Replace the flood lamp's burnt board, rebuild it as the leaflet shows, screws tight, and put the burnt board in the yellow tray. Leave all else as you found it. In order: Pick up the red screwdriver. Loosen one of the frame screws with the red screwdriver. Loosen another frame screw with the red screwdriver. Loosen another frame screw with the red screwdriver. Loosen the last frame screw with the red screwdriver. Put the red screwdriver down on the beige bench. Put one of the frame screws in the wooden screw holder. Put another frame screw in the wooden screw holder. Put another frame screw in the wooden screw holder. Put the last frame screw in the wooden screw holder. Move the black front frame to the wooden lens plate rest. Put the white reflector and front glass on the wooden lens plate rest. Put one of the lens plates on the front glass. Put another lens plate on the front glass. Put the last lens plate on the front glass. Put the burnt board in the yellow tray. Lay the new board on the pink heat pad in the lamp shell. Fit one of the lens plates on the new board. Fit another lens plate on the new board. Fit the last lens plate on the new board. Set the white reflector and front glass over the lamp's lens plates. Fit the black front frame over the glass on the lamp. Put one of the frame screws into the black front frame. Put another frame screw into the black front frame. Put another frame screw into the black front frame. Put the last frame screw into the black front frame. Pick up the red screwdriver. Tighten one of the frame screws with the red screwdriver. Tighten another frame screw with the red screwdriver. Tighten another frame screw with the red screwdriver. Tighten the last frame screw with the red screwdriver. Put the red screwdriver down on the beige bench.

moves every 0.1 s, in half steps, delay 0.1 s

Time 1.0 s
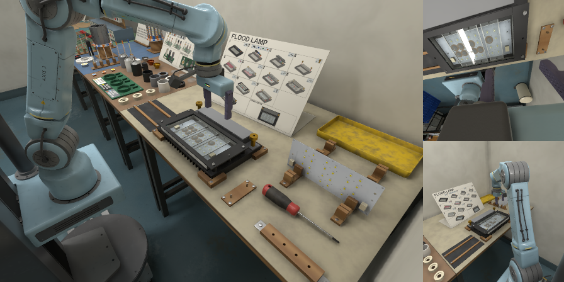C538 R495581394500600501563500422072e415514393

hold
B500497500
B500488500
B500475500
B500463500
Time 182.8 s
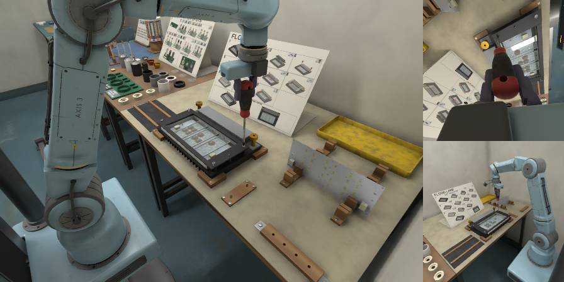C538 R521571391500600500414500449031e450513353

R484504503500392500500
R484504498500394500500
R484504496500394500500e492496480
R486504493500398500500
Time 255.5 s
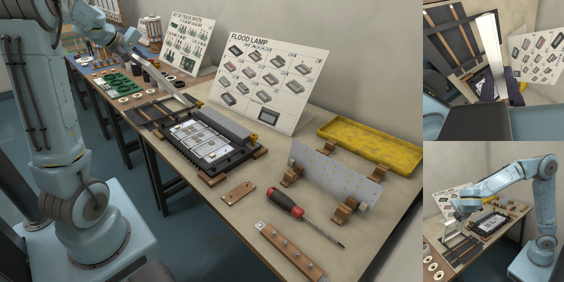C538 R433572457550577540560436548017e421509360

R462548469513500481500
R456560464518500475500
R456570464521502472500
R459576468522502468500
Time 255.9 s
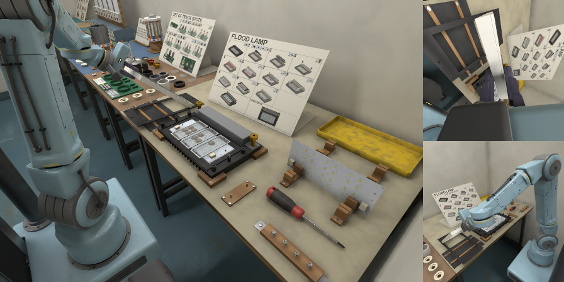C538 R425582451560564548550423540017e417508359

R464578472524500468500e483528592
R468576478521498472500e477538602
R476568485520498475500
R483548489513498483500
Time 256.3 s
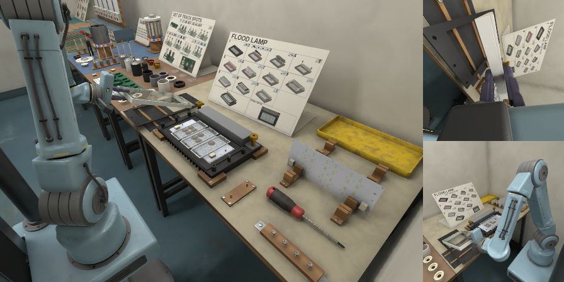C538 R418598444573537557529407523017e413514378

R489530494508500490500
R495516496504500495500
R498506499500500500519
hold
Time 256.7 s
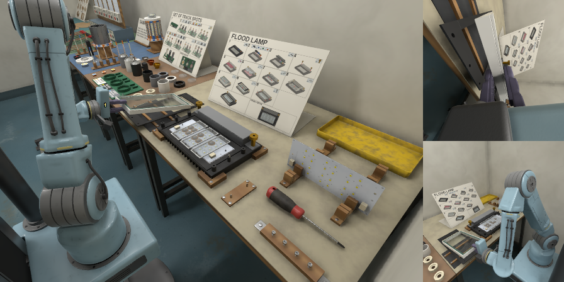C538 R415606442576525560519403516017e407521390

hold
hold
R500500500500500500500
R499508497
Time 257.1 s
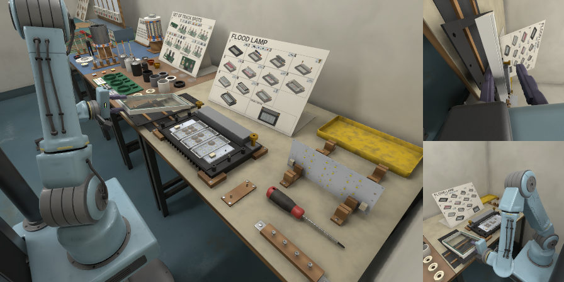C538 R415606442575526560520403516036e407521389

R499518497
R497526497
R495532496
R495534496
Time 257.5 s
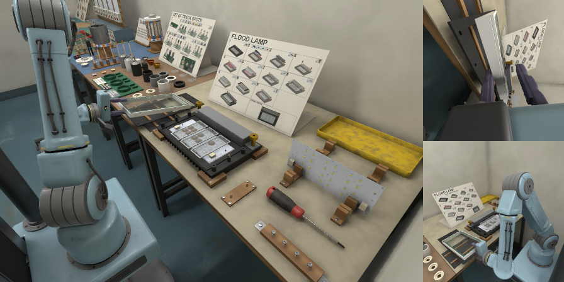C538 R415610442575526560520403516036e406523393

R495534496
R497530497
R496524499
R499520497
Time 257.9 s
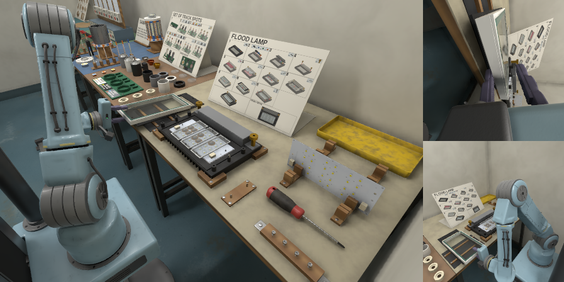C538 R414617441575526560520403516036e403528399

R499518497
R500516500
R500516500
R500514500
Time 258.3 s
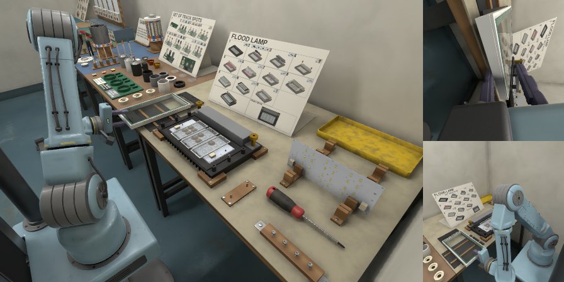C538 R413621441576526560520403516036e402532403

R500510500
hold
R500502500
hold
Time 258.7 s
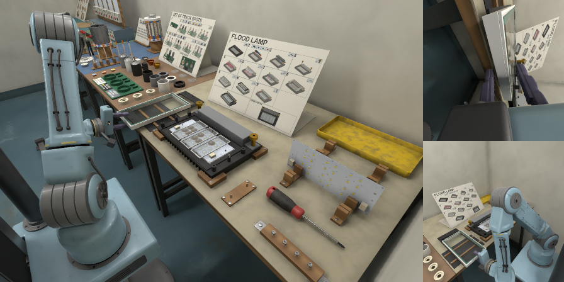C538 R414623441575526560520403516036e401533405

hold
R490500492
R478500484
R473496480
R478492484
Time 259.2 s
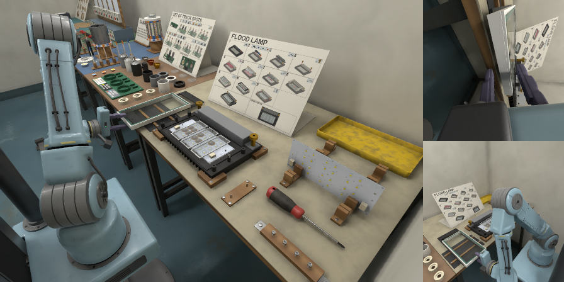C538 R410623439575526560520403516036e399534405

R487476489
R498458495
R510446495500504504500
R524444494500510511507
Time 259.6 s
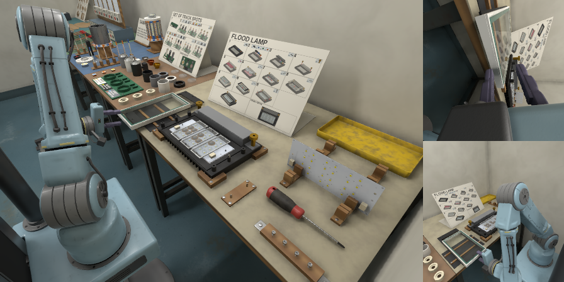C538 R408617436576526560521403516036e399529399

R551448483502520522500
R576454473503530531500
R593466466505536538500
R601474463506540543500
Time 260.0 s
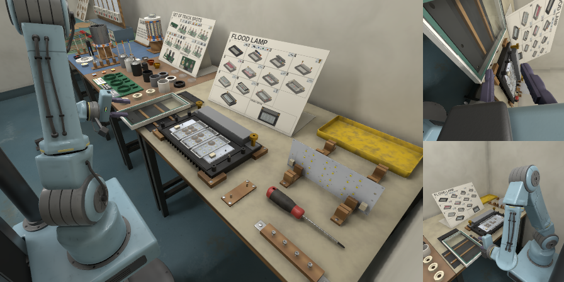C538 R421606432579540547540409509043e411518384

R606482460504542546500
R604488460506542547500
R606492460506544547500
R606496460506544547500
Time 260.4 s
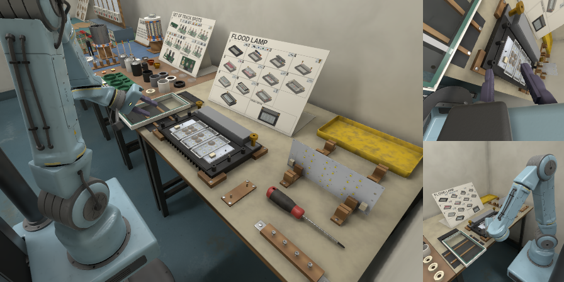C538 R445603423572565524569429487043e421509362

R606500460505544549500
R604502460505544549500
R604506461506544547500
R602510461504544546500
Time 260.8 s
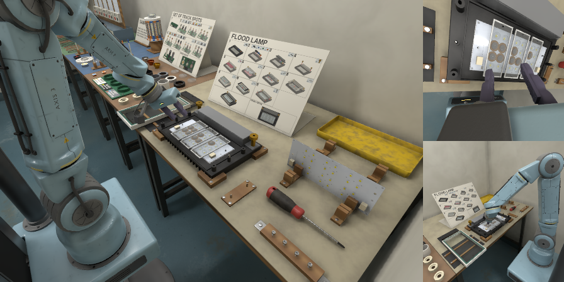C538 R468603415549587507581458459043e424507351

R602512461504544546500
R599514464504542546500
R586516470506538543500
R574520474504532536500
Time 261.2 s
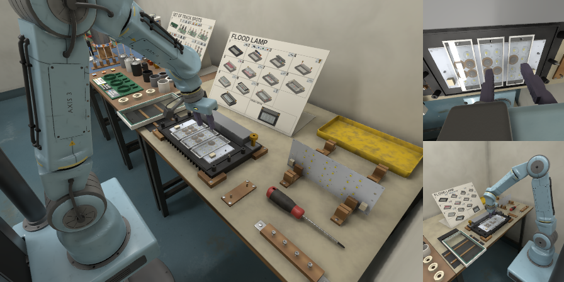C538 R490606407516599499572488432043e438509354

R551518483502522522500
R529518491501512513500
R510510495500506506500
hold
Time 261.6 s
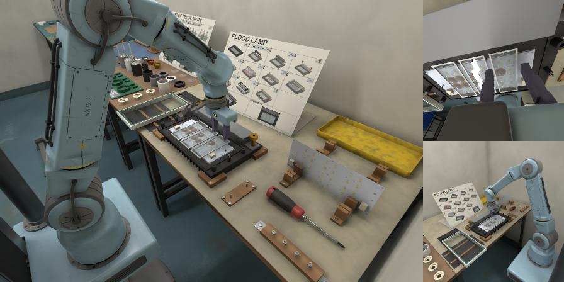C538 R499609404500600500563500422043e451514356

hold
hold
hold
R500508500
R499518502
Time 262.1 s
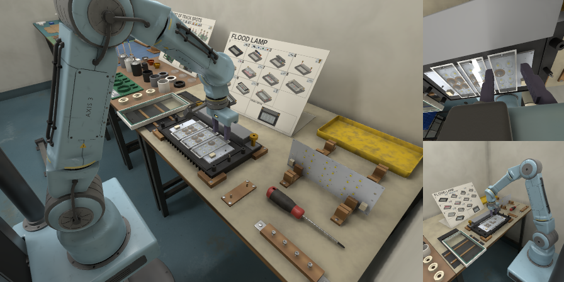C538 R500609404500600500562500422043e452514356

R499524502
R500526500
R501520496
R504510495
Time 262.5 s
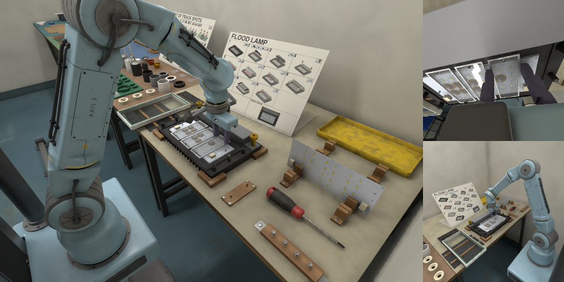C538 R500614404500600500562500422043e454515358

hold
hold
hold
R503504499500500500460
R503504499500500500460
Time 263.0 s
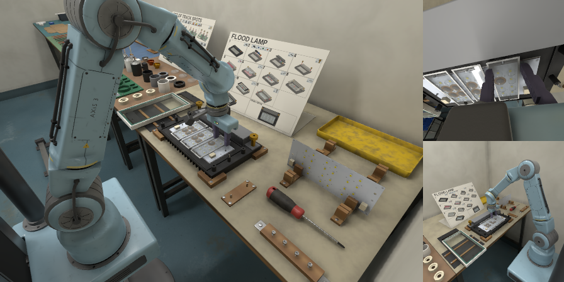C538 R500615404500600500562500422043e454515358

R503502499501500498460
R503504499501500498464
R503504499500500500500
hold
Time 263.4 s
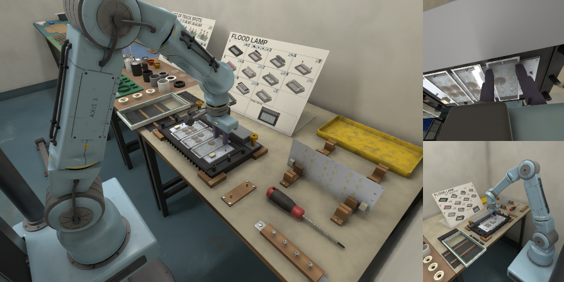C538 R500615404500600500562500422035e454515358

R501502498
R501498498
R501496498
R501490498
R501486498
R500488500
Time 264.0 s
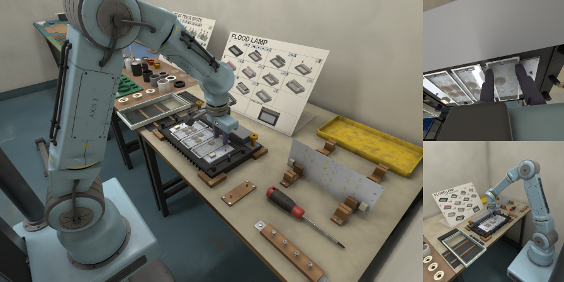C538 R500615403500600500562500422035e454515357

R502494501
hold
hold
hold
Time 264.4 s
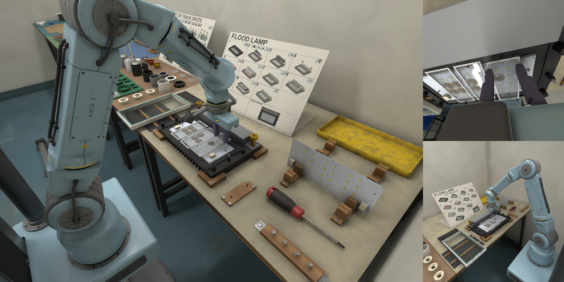C538 R500613403500600500562500422036e453515357

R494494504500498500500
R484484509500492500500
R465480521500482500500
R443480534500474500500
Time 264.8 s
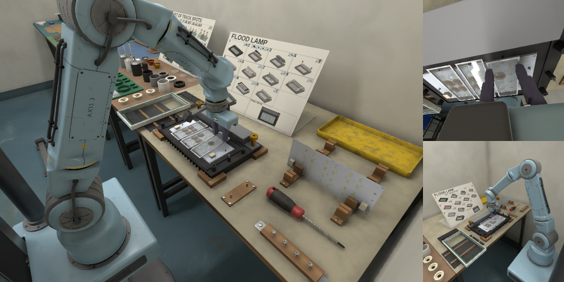C538 R499611404501600500565500424035e452514357

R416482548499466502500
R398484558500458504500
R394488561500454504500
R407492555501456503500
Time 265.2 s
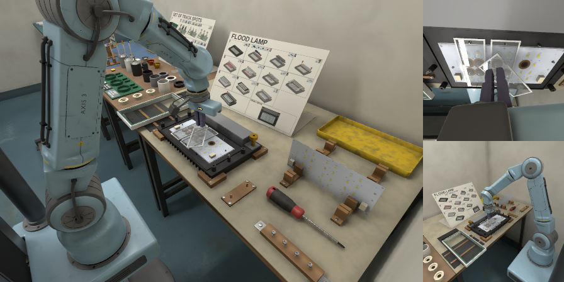C538 R483607414501600500584499445000e444512357

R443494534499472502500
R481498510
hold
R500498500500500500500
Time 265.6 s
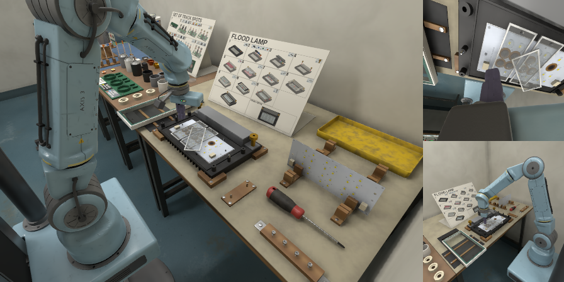C538 R470606421500600499594500465000e441511359

R501492498
R503484492500498500500
R510484472500490500500
R517488447502482501540
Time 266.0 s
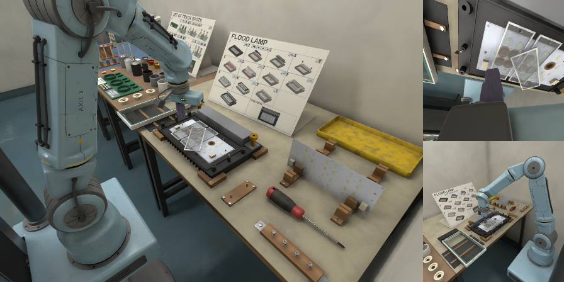C538 R470604420500600499594500465000e440511358

R524500428502476501540
R527514420502472501540
R522522440502478501539
R513522464501488498500
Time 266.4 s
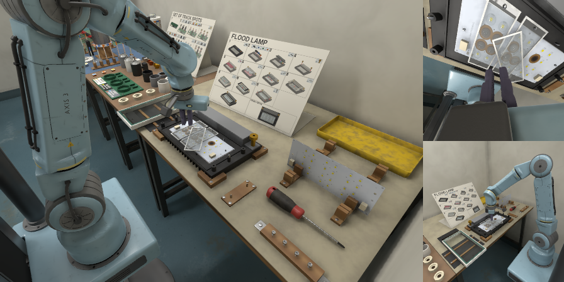C538 R475604406500600501598500482017e436508351

R506516485
hold
R500500500500500500500
hold
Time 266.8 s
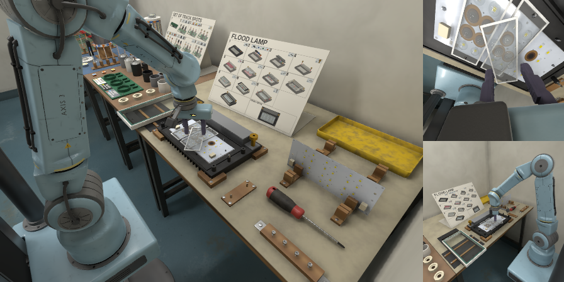C538 R477608401500600501599500488043e436508350

hold
R500506500
R499514502
R501522503500502500500
R501526503
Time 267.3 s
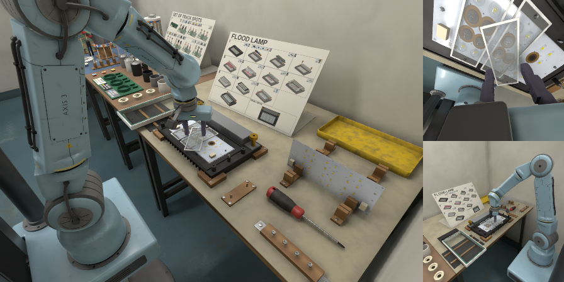C538 R477610401500600501599500487043e437509350

R504520501
R506512500
hold
R503502499500500500490
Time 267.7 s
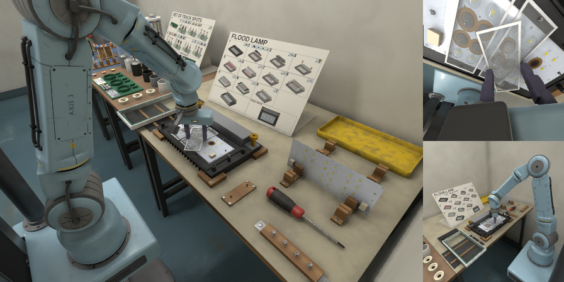C538 R478613402500600501599500487043e440510352

R503502499500500500490
R500502500500500500460
R500502500
hold
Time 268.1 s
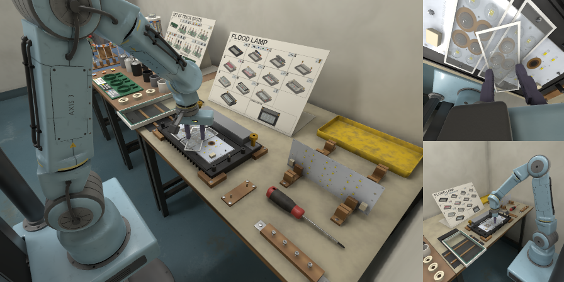C538 R478613402500600501599500487035e440510352

hold
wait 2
R495492502
R488482509500496500500
R470472523500488500500
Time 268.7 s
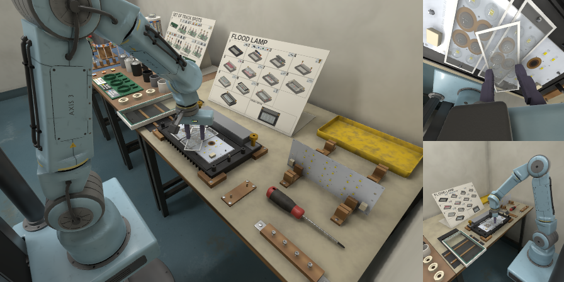C538 R478613402500600501599500487035e440509352

R449470541500480500500
R427474554500472500500
R416482565500466500500
R413488568500466500500
